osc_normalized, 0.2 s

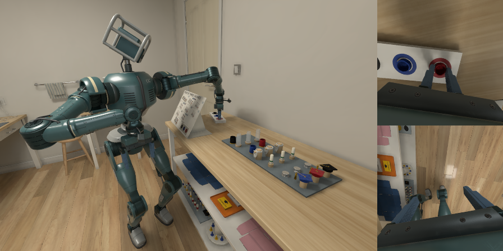R 379 -173 108, 0 0 -100, 0 -100 0, 110. L 149 683 41, 0 0 -100, 70 -71 0, 27. Base. Camera 986 -440 484, -69 63 -34, 69 73 -5

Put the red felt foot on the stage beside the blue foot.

[0.000, 0.000, 0.000, 0.000, 0.000, 0.000, -1.00, 0.001, 0.003, 0.001, 0.004, -0.002, 0.002, 0.18, 0.000, 0.000, 0.000]
